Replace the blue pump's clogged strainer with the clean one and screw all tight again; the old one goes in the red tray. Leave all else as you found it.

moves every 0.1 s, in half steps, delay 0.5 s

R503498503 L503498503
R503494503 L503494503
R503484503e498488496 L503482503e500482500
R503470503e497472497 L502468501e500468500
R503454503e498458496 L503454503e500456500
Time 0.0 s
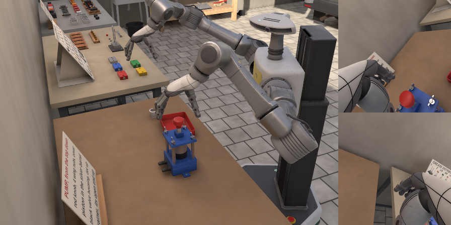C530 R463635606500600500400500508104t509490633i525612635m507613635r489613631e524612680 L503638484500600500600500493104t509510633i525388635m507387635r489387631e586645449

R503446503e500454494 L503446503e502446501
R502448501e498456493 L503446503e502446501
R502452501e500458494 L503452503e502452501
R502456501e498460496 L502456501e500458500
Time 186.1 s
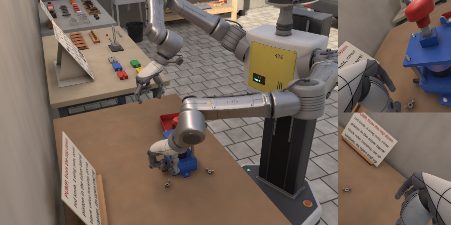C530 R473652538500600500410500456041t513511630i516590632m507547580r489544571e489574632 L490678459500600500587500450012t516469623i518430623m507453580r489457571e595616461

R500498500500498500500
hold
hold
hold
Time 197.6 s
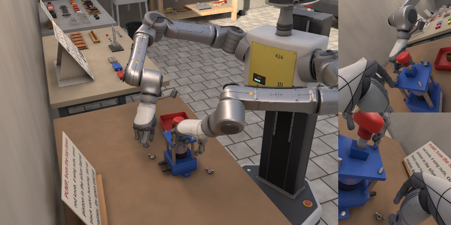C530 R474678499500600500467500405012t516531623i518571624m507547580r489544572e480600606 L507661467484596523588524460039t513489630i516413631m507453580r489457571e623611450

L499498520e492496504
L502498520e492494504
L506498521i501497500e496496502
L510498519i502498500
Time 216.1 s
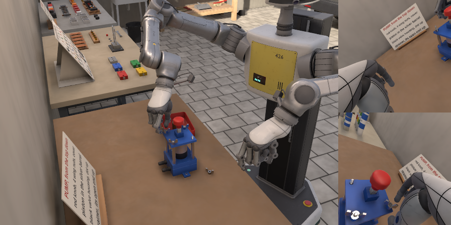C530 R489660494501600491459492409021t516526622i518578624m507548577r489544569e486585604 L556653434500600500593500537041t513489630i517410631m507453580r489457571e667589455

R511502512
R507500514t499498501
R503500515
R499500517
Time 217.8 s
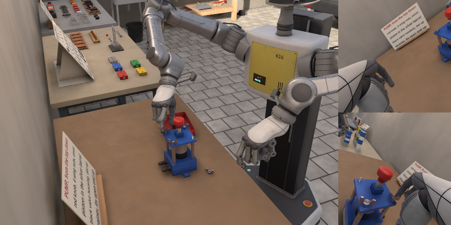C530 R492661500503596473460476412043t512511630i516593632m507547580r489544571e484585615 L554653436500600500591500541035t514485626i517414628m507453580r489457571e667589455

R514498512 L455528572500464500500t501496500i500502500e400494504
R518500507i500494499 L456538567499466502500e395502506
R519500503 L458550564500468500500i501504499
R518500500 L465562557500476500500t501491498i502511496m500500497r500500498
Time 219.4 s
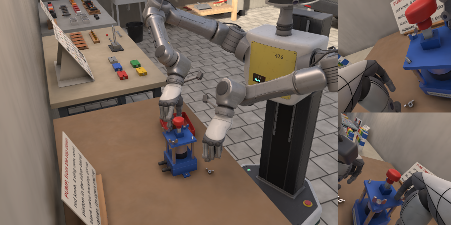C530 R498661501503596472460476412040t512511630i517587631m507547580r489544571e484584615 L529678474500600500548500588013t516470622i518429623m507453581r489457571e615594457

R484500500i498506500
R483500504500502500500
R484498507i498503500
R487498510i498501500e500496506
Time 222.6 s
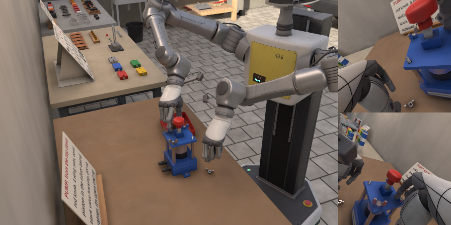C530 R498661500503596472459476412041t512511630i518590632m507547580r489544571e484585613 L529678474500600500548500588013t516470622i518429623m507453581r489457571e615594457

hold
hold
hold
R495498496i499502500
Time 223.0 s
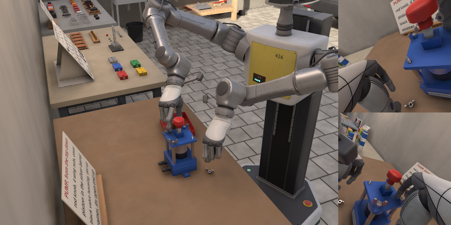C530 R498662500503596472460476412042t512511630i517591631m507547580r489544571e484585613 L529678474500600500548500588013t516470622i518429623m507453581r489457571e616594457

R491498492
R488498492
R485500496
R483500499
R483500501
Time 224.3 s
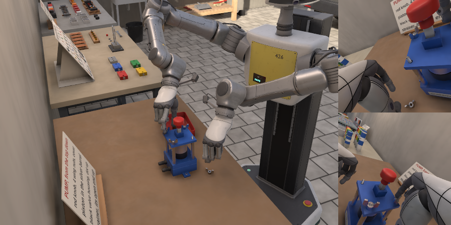C530 R494661499503596472460476412043t512511630i516594632m507547580r489544571e484586613 L529678473500600500548500588013t516470622i518429623m507453581r489457571e616594457

R507498516i500494500
R511498512i501494500
R513498509
R516498509i501495500
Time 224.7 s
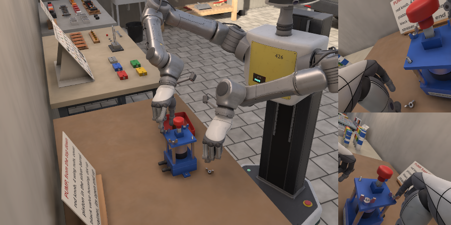C530 R492662501503596472460476412044t512511630i515595632m507547580r489544571e483586616 L529678473500600500548500588013t516470622i518429623m507453581r489457571e616594457

R517498504i501495500
R518498500
R518500497i502497500
R516498493
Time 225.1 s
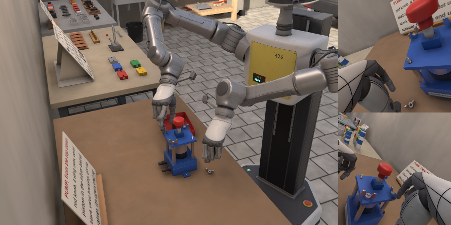C530 R492662504503596472459476412042t512511630i515592631m507547580r489544571e484585618 L529678474500600500548500588013t516470622i518429623m507453581r489457571e615594457

R515498492i502500500
R513498488
R510500488i501502500
R506500487i501503500
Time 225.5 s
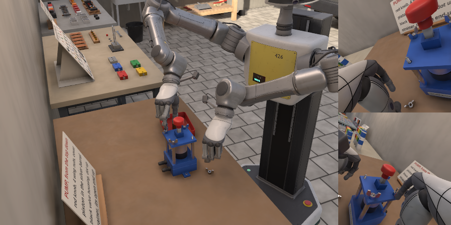C530 R495662505503596472459476412041t512511630i515588631m507547580r489544571e484584618 L529678474500600500548500588013t516470622i518429623m507453581r489457571e615594457

R502500486i501504500
R499500486i501505500
R495500488i500506500
R491500489
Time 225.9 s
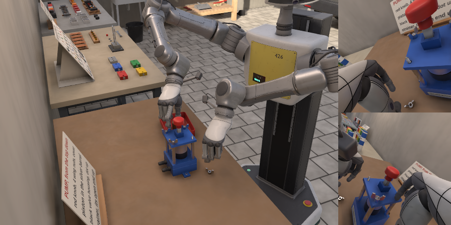C530 R498662503503596472459476412040t512511630i517587631m507547580r489544571e484584616 L529678474500600500548500588013t516470622i518429623m507453581r489457571e615594457

R488500492i499506500
R485500496
R484500500i498506500
R485500503
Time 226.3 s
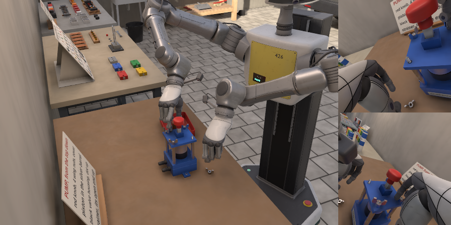C530 R498662500503596472459476412040t512511630i517587631m507547580r489544571e484585613 L529678474500600500548500588013t516470622i518429623m507453581r489457571e615594457

R484500507
R484498510
R487498512i498500500
R490498515i498498500
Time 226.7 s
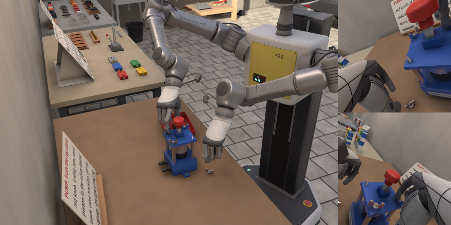C530 R496662498503596472460476412041t512511630i518590631m507547580r489544571e484585612 L529678474500600500548500588013t516470622i518429623m507453581r489457571e616594457

R491498516
R496498517i499496500
R500500518i499494500
R504500517e502496504
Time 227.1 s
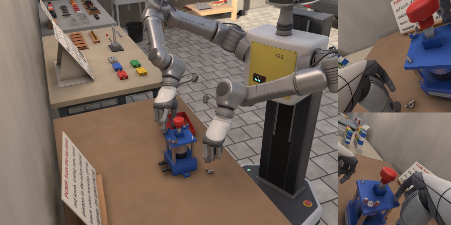C530 R493662499503596472460476412044t512511630i517595631m507547580r489544571e484586614 L529678473500600500548500588013t516470622i518429623m507453581r489457571e616594457

R508498515i500493501
R511498512i501492501
R512498510i501490500
R516498509i502489500
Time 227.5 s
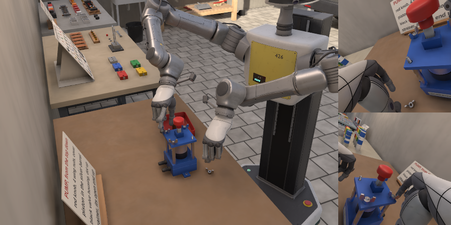C530 R492662501503596472460476412044t512511630i516596631m507547580r489544571e483586616 L529678473500600500548500588013t516470622i518429623m507453581r489457571e616594457

Ri503487500
Ri504486499
R509498505i504484499
Ri504483499
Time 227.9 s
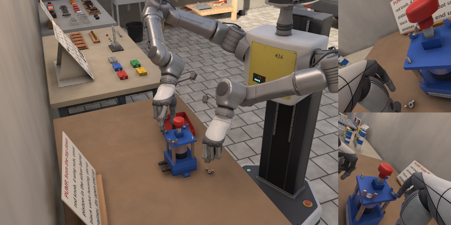C530 R493662504503596472459476412045t512511630i514596632m507547580r489544571e484585618 L529678473500600500548500588013t516470622i518429623m507453581r489457571e615594457

Ri504482499
R507498504i505481499 L504500501
R500494500i505481498 L507522501
R494488498i505480498 L510546501499502502500
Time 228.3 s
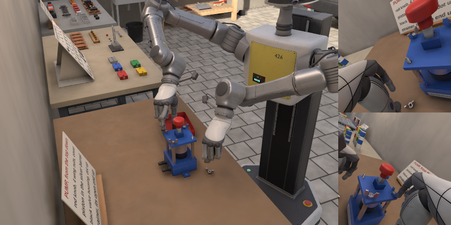C530 R494662504503596472459476412045t512511630i514597632m507547580r489544571e484585618 L529678474500600500548500588013t516470622i518429623m507453581r489457571e616594457

R493468499i504481498 L511554499
R493450505502498501500 L510552501502502501500
R478450513512498502500 L507542501
R455466519526500504500i498509502 L503534500e487522500
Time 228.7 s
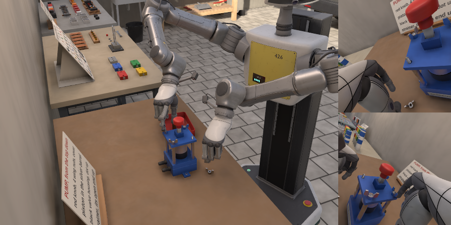C530 R494662504503596472459476412044t512511630i515596631m507547580r489544571e484585618 L529678473500600500548500588013t516470622i518429623m507453581r489457571e616594457

R437478525531502503500i497514502 L498520499e492510501
R432484537533504502500i497512501
R435488558523512501500i499506500
R442494574512522502500e502492541
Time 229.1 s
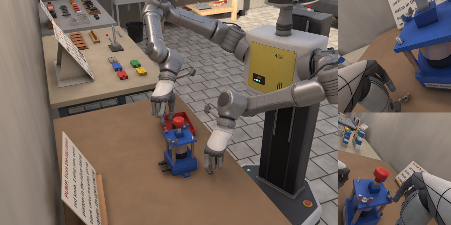C530 R491656504503596473459477412035t512511630i519577630m507547580r489544571e485582620 L530689473500600500549500587013t516470622i518429623m507453581r489457571e615601455

R446500585504528501500i500501500e506488552
R449504588503530500500 L503498503
R451506589502530501500
R450506586502530501500
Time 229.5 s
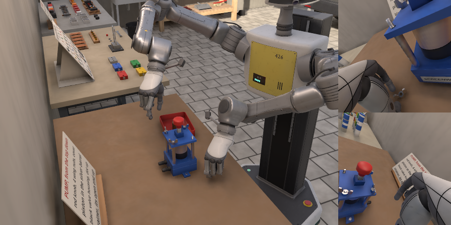C530 R479651510501600494458495409041t512511630i517588631m507547580r489544571e485582621 L530694473500600501549499587013t516470622i518429623m507453581r489457571e614604454

R457506579502528501500
R464506567502522501500
R480502538502512501500e504500520
Re501496498
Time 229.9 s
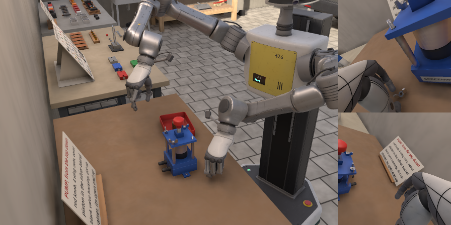C530 R467651528501600499442500419041t512511630i516590631m507547580r489544571e486580634 L531694473500600501549500587013t516470622i518429623m507453581r489457571e614604454

R503496500
hold
R503498500500500500500
hold
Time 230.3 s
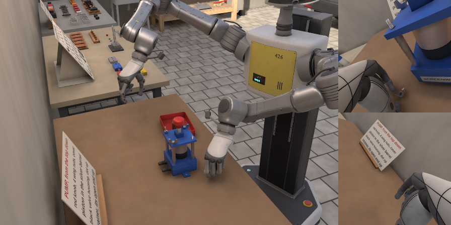C530 R457653545500600499427500432041t512511630i516590631m507547580r489544571e487581646 L531694473500600501549500587013t516470622i518429623m507453581r489457571e614604454

hold
R504498498
hold
hold
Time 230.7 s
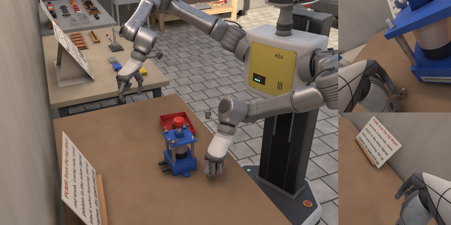C530 R456653546500600500425500433041t512511630i516590631m507547580r489544571e488580647 L531694473500600501549500587013t516470622i518429623m507453581r489457571e614604454

hold
Lt500497500i500503500
Lt501496500i501504500
Lt501496500i501504500
Lt501496500i501505500
Lt501496500i500504500
Lt501496500i500504500
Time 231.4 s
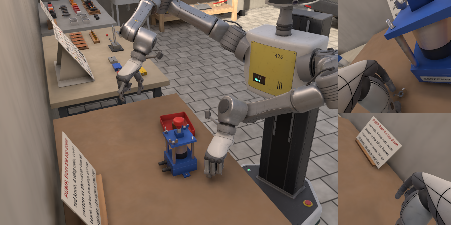C530 R456653546500600500425500433041t512511630i516590631m507547580r489544571e488580647 L531694473500600501549500587012t516470622i518429623m507453581r489457571e614604454

Lt501496500i500505500
Lt500496500
Lt501496500i501505500
Lt501496500i501505500
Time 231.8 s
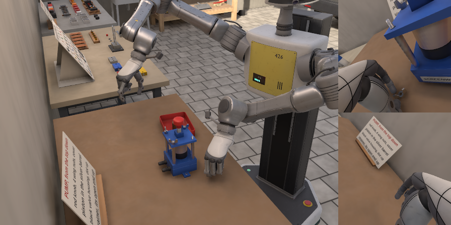C530 R456653546500600500425500433041t512511630i516590631m507547580r489544571e488580647 L531694473500600501549500587005t517465622i519435624m507453580r489457571e614604454

Lt501496501i501505500
Lt500497499i500503498
Lt501491496i502509494m500500497r500500497
Lt502485492i503515490
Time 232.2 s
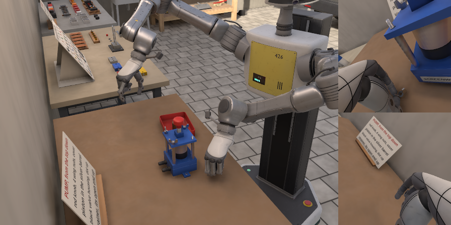C530 R456653546500600500425500433041t512511630i516590631m507547580r489544571e488580647 L531694473500600501549500587000t518460622i519439624m507453580r489457571e614604454

L502492501t502484492i503515490m500500496r500500497
L503478500t501484493i502515491m500500497r500500497
L503458500t501484493m500500497r500500497
L502438501t501484493m500500497r500500497
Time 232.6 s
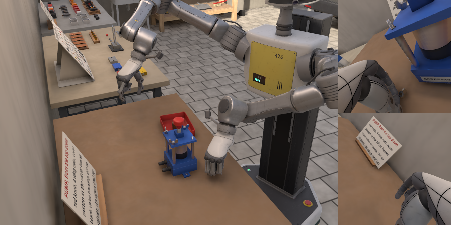C530 R456653546500600500425500433041t512511630i516590631m507547580r489544571e488580647 L531694473500600501549500587000t518458623i520442624m507453580r489457571e614604454

L502420501t502485493i502515491m500500497r500499497e514452512
L503402500t501485493m500500497r500499497e521438515
L500390503t502485493m500500497r500499497e520434520
L493388505498498499500t501484493m500500497e512438523
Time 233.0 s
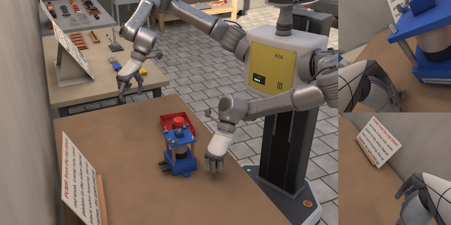C530 R456653546500600500425500433041t512511630i516590631m507547580r489544571e488580647 L531691473500600501549500587000t519456621i520443623m507453576r489456567e614603454

L476402513498492499500t501484493m500499497r500499498e484448531
L451426524500486500500t501484493e448462540
L439456529500488500500t501484493m500499499r500499499
L444482526t501484493m500499499r499499499
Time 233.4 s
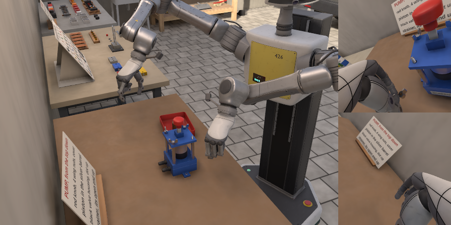C530 R456653546500600500425500433041t512511630i516590631m507547580r489544571e488580647 L531673473499600501549500587000t519457621i520443623m507453572r489456563e619593456

L465498517t501484493
Lt501484493
Lt501484493
R506496500 L506498500t501484493
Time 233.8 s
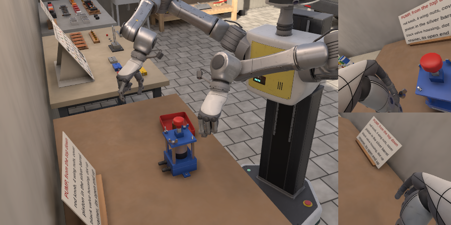C530 R456653546500600500425500433041t512511630i516590631m507547580r489544571e488580647 L523654477500600500543500590000t519456621i520443623m507452568r489454561e616581463

Lt501484493i503515492
L502506501500498500500t501484493
L504518501t501484493
L506522500t501484493i503515491
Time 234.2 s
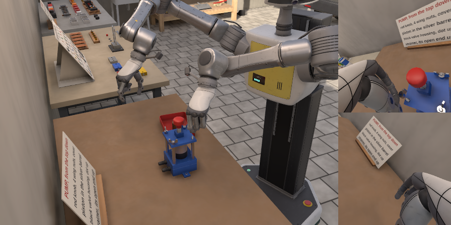C530 R456653546500600500426500433041t512511630i516590631m507547580r489544571e488580647 L516653480500600500542500591000t519456621i520443623m507451568r488454560e608580467

L504516498t502484493
Lt502484493
L503502500t501484493
L503502500t501484493
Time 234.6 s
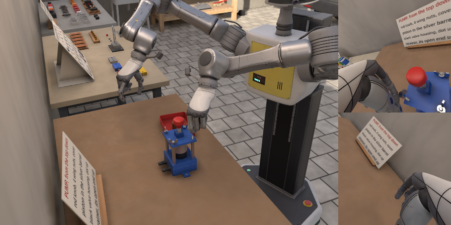C530 R456653546500600500425500433041t512511630i516590631m507547580r489544571e488580647 L516655480500600500541500591000t519456622i520443623m507451568r488454560e607581467

L503502503t501484493
L505500504t501484492
L505500504t501484492
Lt501484493
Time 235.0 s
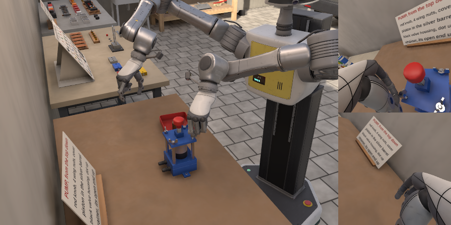C530 R456653546500600500425500433041t512511630i516590631m507547580r489544571e488580647 L517658480500600500541500591000t519456622i520443623m507451568r488454560e607583466

L503500503t501484493
L503502500t501484493
L501504498t501484493
L501504498t501484493
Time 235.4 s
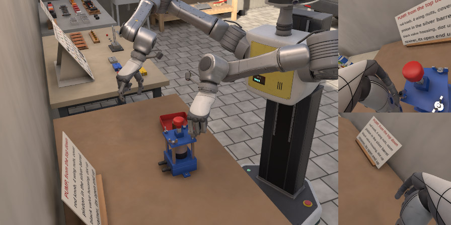C530 R456653546500600500425500433041t512511630i516590631m507547580r489544571e488580647 L517658480500600500541500591000t519456622i520443623m507451568r488454560e607583466

Lt501484493
Lt501484492
Lt501484492
Lt501484493
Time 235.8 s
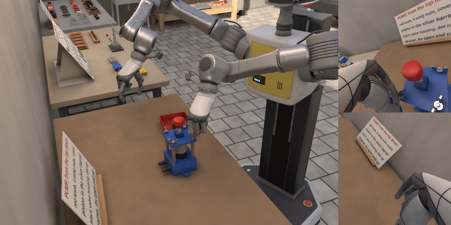C530 R456653546500600500425500433041t512511630i516590631m507547580r489544571e488580647 L517659480500600500541500591000t519456622i520443623m507451568r488454560e606583466

Lt501484493
Lt501484493
Lt501484493
L506498500t501484493
Lt501484493
Lt501484493
L503498500t501484492
Lt501488495i502511494
L503500500t500496498i501504498
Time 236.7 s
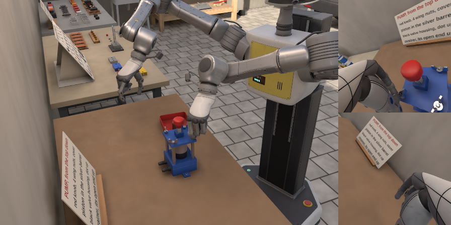C530 R456653546500600500425500433041t512511630i516590631m507547580r489544571e488580647 L516659480500600500541500591000t519456622i520443623m507451568r488454560e606584466

L503502500t500501500i500499500
hold
Lt500501500
Li500500499
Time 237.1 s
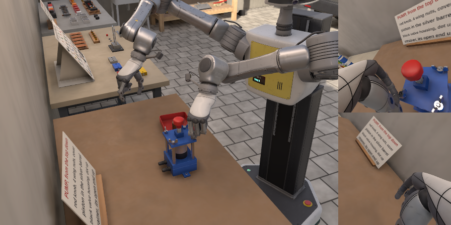C530 R456653546500600500425500433041t512511630i516590631m507547580r489544571e488580647 L517659480500600500541500591000t519457622i520443623m507451568r488454560e606584466

Lt500503500i500497500
Lt499507500i499492500m500501504r500501503
L504500501499500502500t498510500i498489500m500501506r500501505
L505500504496500505500t498511500i498489500m500500506r501501506
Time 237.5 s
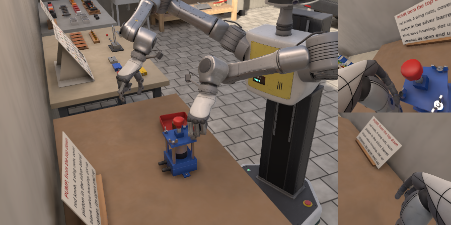C530 R456653546500600500425500433041t512511630i516590631m507547580r489544571e488580647 L517660480500600500541500591000t518458622i519441624m507451568r488454560e606584466

L504500508492500509500t498511500i498490500m500500507r501501506e497498503
L502500513491502513500t498511500i499490500m500500506r500501505
L504500514490502515500t498511502i499490501m500501505r500501504
L505500512489500517500t498511506i499489505r500501503
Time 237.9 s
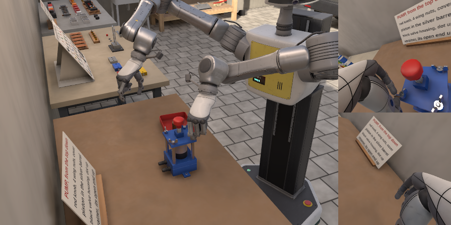C530 R456653546500600500425500433041t512511630i516590631m507547580r489544571e488580647 L517660480500600500541500591004t517463622i519435623m507452570r488454562e606584466

L504500514489500517500t498510508i500489508
L503502515489502517500t499506505i500493506
L504502514490502515500
L504502514494500510500t500501500
